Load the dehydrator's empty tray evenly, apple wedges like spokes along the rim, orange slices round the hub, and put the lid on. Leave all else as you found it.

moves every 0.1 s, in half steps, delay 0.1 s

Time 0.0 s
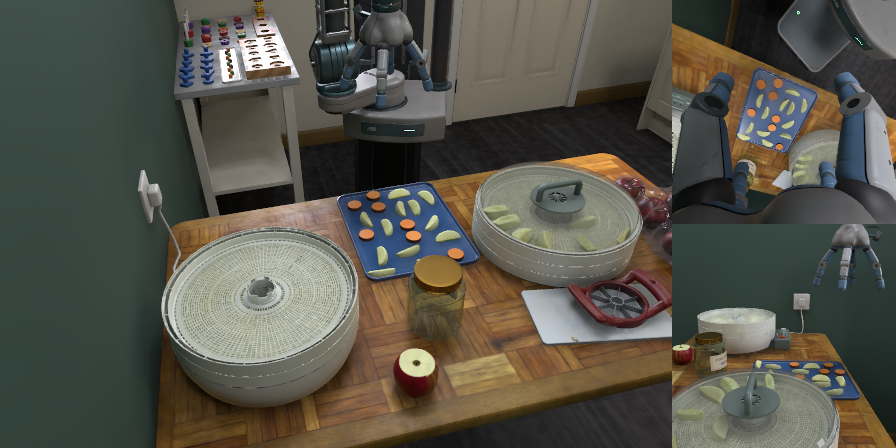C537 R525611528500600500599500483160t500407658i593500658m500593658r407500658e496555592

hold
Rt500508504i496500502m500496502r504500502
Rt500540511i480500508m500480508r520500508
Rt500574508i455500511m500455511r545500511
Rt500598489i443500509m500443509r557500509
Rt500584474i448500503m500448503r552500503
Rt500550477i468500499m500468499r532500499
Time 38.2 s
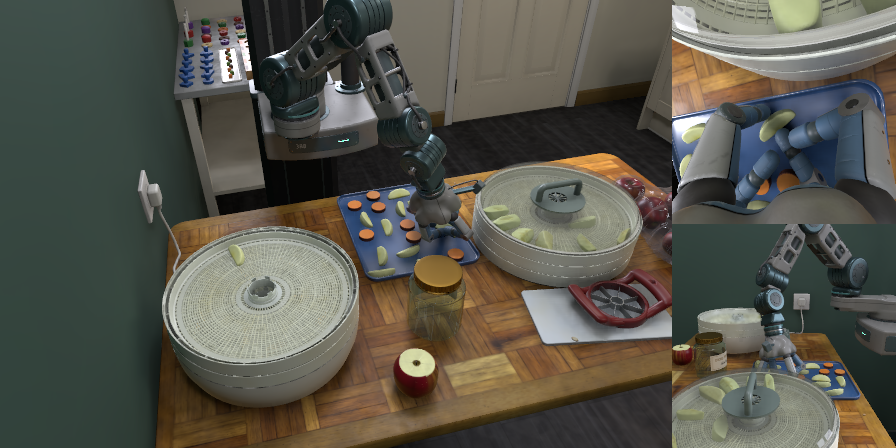C537 R556687489525594525434535434017t500462662i520500625m500498648r480500625e510565493

Rm500498499
R499502498
R499496498m500499499
R499486498
R500478500m500499499
R501468502t500502500
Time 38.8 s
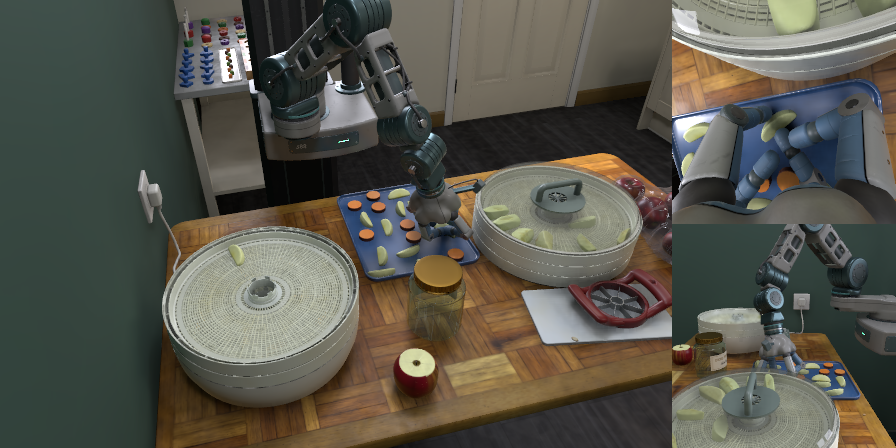C537 R555686488524594525434535434013t500465662i520500625m500497647r479500625e509564493

R499462503t500503500m500498498
R500464500m500497498
R500470500t500503500m500497497
R500484500t500503500m500496497
R500494500
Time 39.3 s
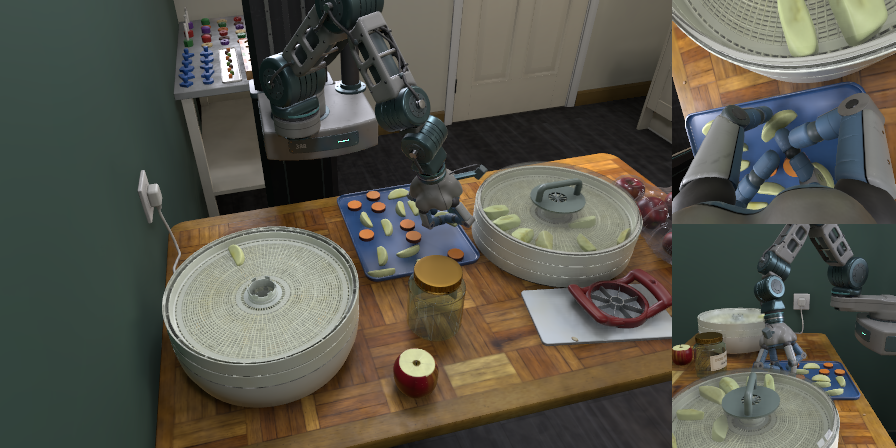C537 R555678488524594524434534433012t500466662i520500625m500497647r480500625e506559497

hold
hold
hold
R496494498500496500500
R490488492497492499500
R480480485494486499500e475492505
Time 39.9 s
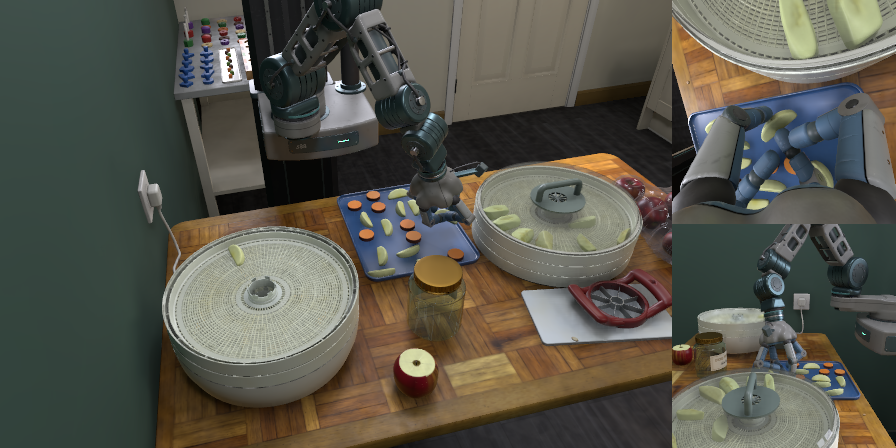C537 R555676488524594525434534433012t500465663i520500625m500497647r479500625e505558497

R469472480493480500500e466490506
R459466472493472500500
R453462467491468501500
R451462463491464501500
R449460464492464503500
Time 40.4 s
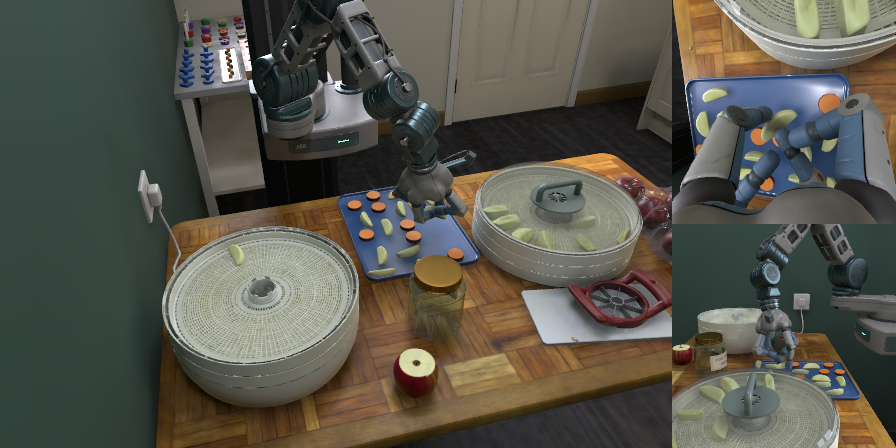C537 R547669482519595523450530419012t500465663i520500625m500497647r479500625e497555499

R449462464492464503500
R449464464492462503500
R449466464494462502500
R449466464494462502500
R448468463494464502500
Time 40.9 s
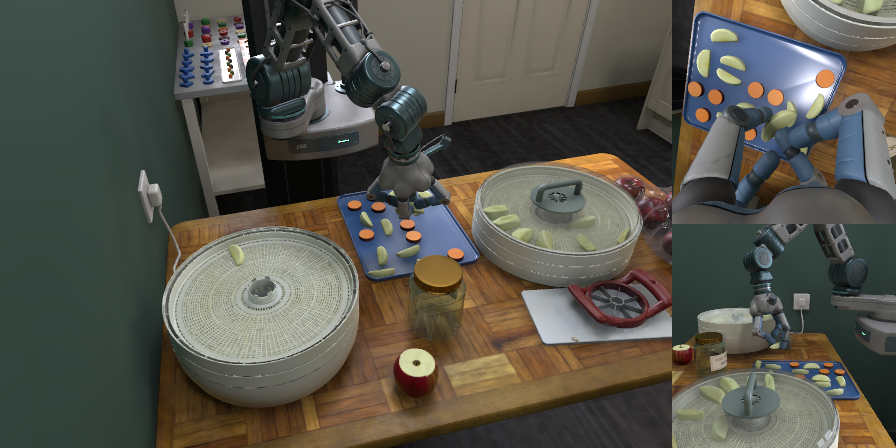C537 R533659473510597521480523405012t500465663i520500625m500497647r479500625e488552500

R449468464495464503500
R449470464495462503500
R449472464497462502500
R449474464498462504500
R449476464498462504500
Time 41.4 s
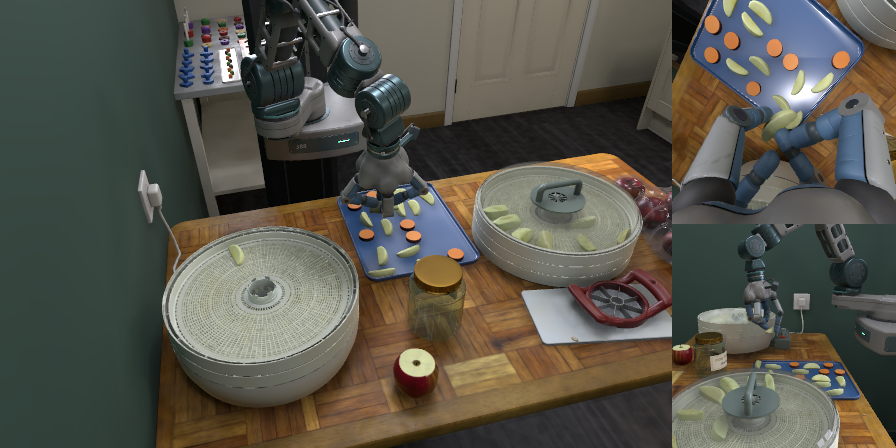C537 R519651463502598519513518402012t500465663i520500625m500497647r479500625e481550501

R451478463498462504500
R449478464498464504500
R449482464499464506500
R449484464501462504500
R449488464501462504500
